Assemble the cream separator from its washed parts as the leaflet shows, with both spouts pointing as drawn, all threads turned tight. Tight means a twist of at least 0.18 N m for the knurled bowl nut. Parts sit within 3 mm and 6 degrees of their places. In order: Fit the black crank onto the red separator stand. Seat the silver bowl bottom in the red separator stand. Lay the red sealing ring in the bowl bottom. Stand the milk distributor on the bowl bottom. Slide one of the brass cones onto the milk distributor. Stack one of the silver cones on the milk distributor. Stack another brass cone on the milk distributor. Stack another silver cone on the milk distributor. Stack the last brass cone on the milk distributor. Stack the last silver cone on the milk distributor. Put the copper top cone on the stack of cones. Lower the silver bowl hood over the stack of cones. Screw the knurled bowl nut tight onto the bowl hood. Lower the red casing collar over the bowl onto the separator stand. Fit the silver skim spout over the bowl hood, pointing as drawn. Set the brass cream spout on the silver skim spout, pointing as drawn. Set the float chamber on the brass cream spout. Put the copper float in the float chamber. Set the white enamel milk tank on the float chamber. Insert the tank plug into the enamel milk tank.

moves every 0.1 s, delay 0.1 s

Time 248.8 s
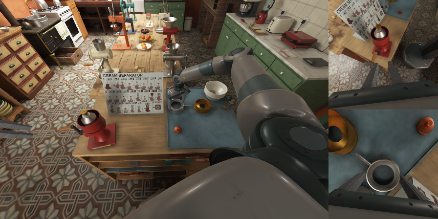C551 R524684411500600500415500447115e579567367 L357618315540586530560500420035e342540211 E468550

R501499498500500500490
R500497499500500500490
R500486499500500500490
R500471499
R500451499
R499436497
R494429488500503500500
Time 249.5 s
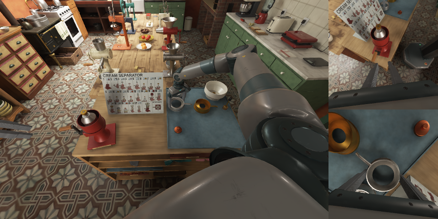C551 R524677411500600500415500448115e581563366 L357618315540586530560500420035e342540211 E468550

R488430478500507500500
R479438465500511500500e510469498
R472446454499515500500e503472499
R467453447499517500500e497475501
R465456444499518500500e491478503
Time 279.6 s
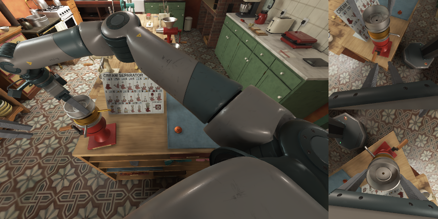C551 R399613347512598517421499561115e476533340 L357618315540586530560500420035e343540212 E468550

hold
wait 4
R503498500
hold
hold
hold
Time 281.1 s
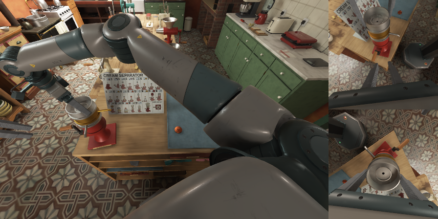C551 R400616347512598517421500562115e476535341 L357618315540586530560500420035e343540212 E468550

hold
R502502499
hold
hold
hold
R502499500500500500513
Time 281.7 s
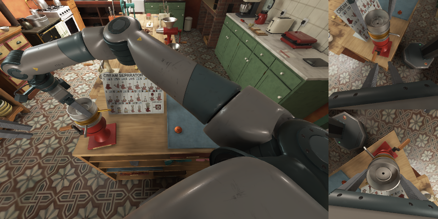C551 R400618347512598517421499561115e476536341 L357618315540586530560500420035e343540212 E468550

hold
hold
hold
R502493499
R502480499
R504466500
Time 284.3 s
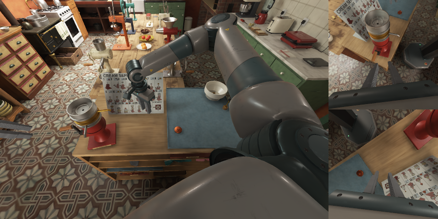C551 R478639361504600507421499561034e554542372 L357618315540586530560500420035e342540211 E468550

R564541495497500502500e559522492
R564541495e560521489
R564540495498500502500
R565541495498500502500
R565541495497500502500
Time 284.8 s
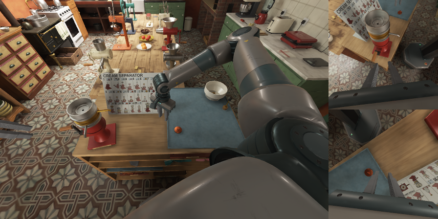C551 R502655359502600503421499562034e577551369 L357619315540586530560500420035e342540212 E468550

R558541495
R547540495498500501500
R531535497
R518527498e512518493
R509518499e505515496
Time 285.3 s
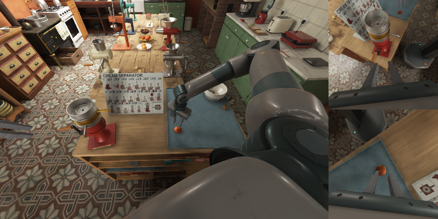C551 R522671358500600500421500562034e595559362 L357618315540586530560500420035e342541212 E468550

R504511499
hold
R501502499
hold
hold
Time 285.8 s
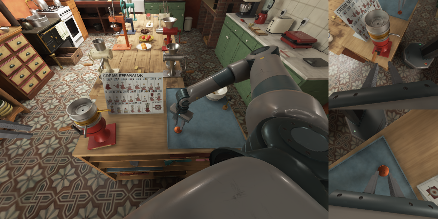C551 R525676358500600500421500562034e597563361 L357619315540586530560500420035e342541212 E468550

hold
hold
hold
R499500499
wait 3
R500499499
hold
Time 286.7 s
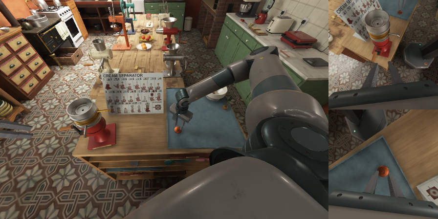C551 R524676358500600500421500562034e596563361 L357619315540586530560500420035e342541212 E468550

hold
R501507498
R501515498
R501519498
R501518498
R501513498
R500508499
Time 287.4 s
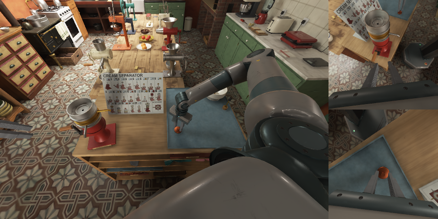C551 R525681358500600500421500562034e595566361 L357619315540586530560500420035e342541212 E468550

hold
hold
hold
R501499499500500500466
hold
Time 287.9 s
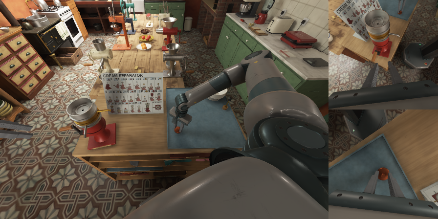C551 R524683358500600500421500562034e594567361 L357619315540586530560500420035e342541212 E468550

hold
hold
R500497499
R499486499
R495472499e502485502
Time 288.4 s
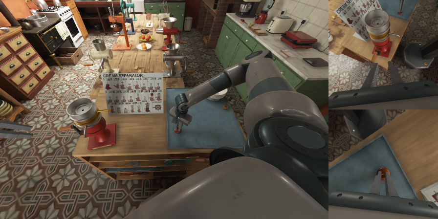C551 R524683357500600500421500562014e594567361 L357619315540586530560500420035e342541212 E468550

R485456498e496479505
R473445498e488476509
R459442496e474477514
R450443495e460476518
R443446494
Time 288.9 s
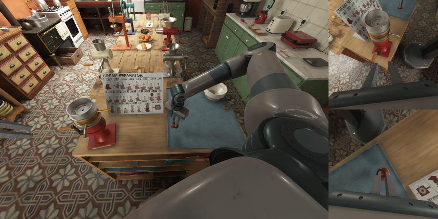C551 R513663357500600500422500562014e589558364 L357618315540587530560500420035e342541212 E468550

R441448493
R440448493
R440449493e444475514 Le500502503
R440448494e443473512 Le500503503
R440449494e443471509
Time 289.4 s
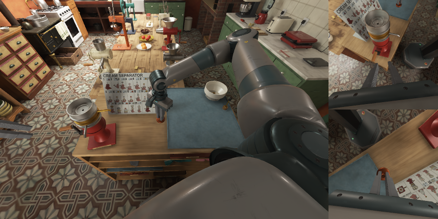C551 R493646355500600500421500562014e574551370 L357619315540587530560500420035e342541212 E468550

R440449494
R439449493
R439449494
R440449494
R440449494
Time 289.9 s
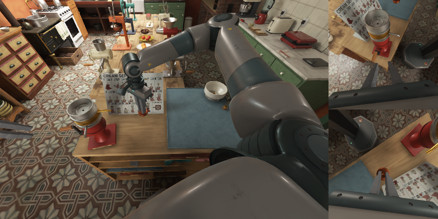C551 R469627353500600500421500562014e552541372 L357619315540586530560500420035e342541211 E468550

R440449494
R439451493e442474488
R437453493
R434459493
R431465493
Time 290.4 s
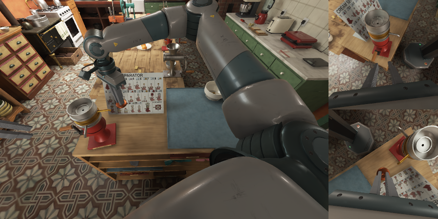C551 R445608351501600500421501562014e530530368 L357619315540586530560500420035e343541211 E468550

R428475493
R425482493
R424489493
R425496493
R434504493
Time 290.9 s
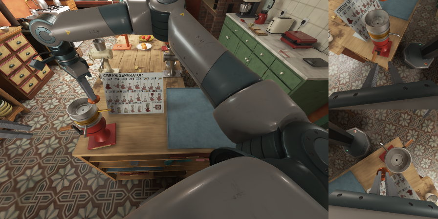C551 R417599348501600499421501562014e504527359 L357618315540586530560500420035e343541211 E468550

R446512494
R465516496
R481516499
R494512500
R499508501
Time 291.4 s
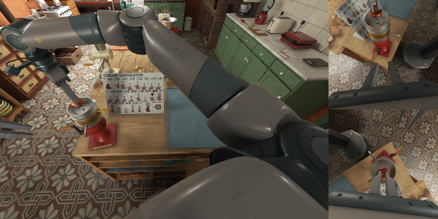C551 R399604347500600500421500562014e485532348 L358618315540586530560500420035e343541212 E468550

hold
hold
hold
hold
hold
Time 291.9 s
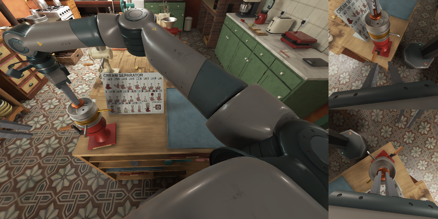C551 R399605347500600500421500562014e485533348 L357618315540586530560500420035e343541212 E468550

R503499499
hold
hold
R503508499
R504516499
R504522499
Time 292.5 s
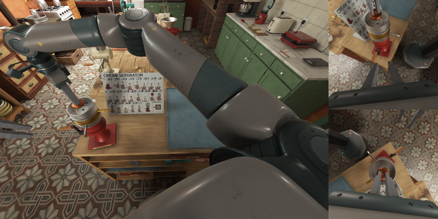C551 R399606347500600500421500562014e485534348 L357618315540586530560500420035e343541212 E468550

R503522499
R502518499
R502514499
R502510499
hold
